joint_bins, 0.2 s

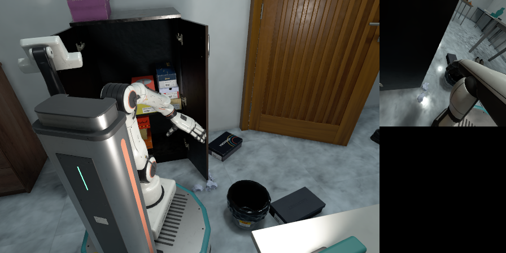R joints -1 -11 137 -56 58 94, 460 -90 498, 12 12 -99, 18 -98 -10, 136, tips 21 -39 162, 30 171 162, 5 171 163, -18 172 158, -40 166 131. Torso joints 25. Base. Camera -590 -423 1315, 80 23 -56, 25 -97 -5

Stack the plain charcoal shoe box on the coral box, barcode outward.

128 128 128 128 128 128 255 128 128 128 128 128 128 128 128 128 128 128 128 128 128 128 128 136 104 104
